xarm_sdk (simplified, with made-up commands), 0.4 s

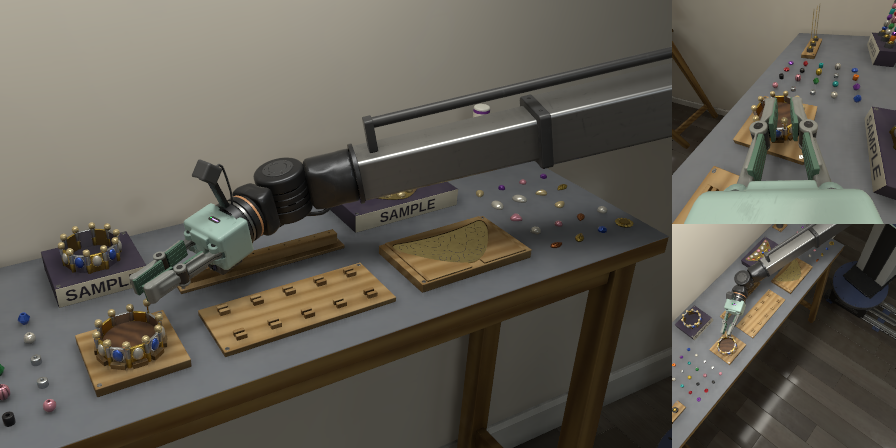R 1122 -25 935, 84 52 -17, 52 -85 0, 15. Base. Camera 1119 754 1447, -24 -83 -50, -96 28 0
arm.set_servo_cartesian([1122.3, -25.1, 935.3, -179.3, -80.2, 30.9])
arm.set_gripper_position(129)
base.move(0.0, 0.0, 0.0)

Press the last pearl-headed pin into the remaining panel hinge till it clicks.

arm.set_servo_cartesian([1122.4, -24.2, 935.5, -179.0, -80.2, 30.6])
arm.set_gripper_position(0)
